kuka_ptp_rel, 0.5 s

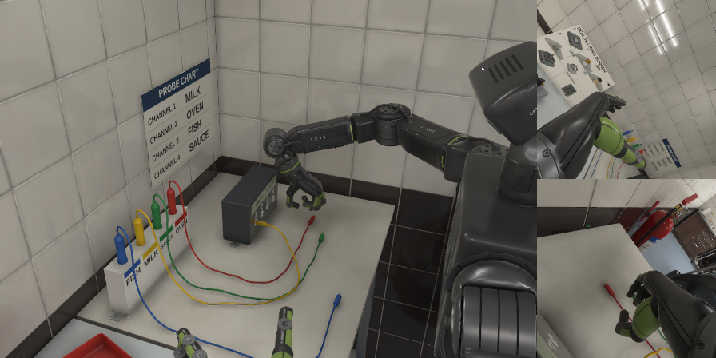R joints 86 49 -99 70 -85 108 1, 468 -390 56, 10 9 -99, -94 -33 -13, 14, tips 17 26 106, 17 68 108, 7 43 74, -10 40 66, -21 39 60. L joints -9 33 69 137 96 -68 84, 325 367 377, 56 -82 13, -83 -55 11, 96, tips 15 12 123, 21 -106 124, 4 -106 125, -13 -107 122, -28 -104 102. Torso joints 432. Base. Camera 147 741 797, 31 -82 -48, -94 -35 1

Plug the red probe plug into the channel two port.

R: PTP_REL {A1 -0.30, A2 -3.91, A3 -6.35, A4 -12.01, A5 8.17, A6 1.65, A7 7.29}
R: GRIP(14.4)
L: PTP_REL {A1 -0.01, A2 0.04, A3 0.13, A4 0.00, A5 0.09, A6 -0.04, A7 0.04}
